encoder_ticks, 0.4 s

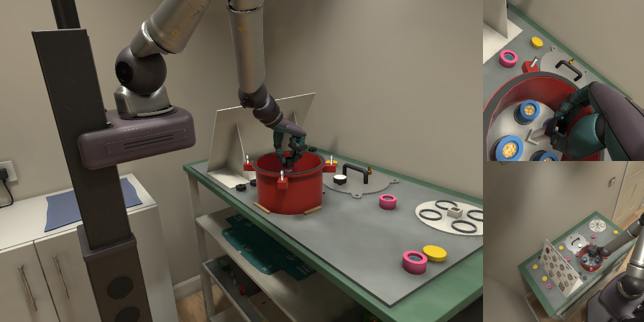R joints 57 53 42 133 22 -34 -57, 428 -73 142, 0 0 -100, 100 -7 0, 20, tips 15 26 125, 24 61 126, 6 62 125, -10 43 56, -22 42 51. Torso joints 878. Base. Camera -138 -818 471, 45 83 -33, 86 -50 -8
2700,2645,2523,3564,2301,1667,1402,20,15,26,125,24,61,126,6,62,125,-10,43,56,-22,42,51,878,0,0,2048

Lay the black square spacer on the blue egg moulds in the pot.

2703,2679,2515,3556,2277,1653,1403,6,16,39,122,23,53,124,5,57,123,-10,43,55,-22,42,51,878,0,0,2048
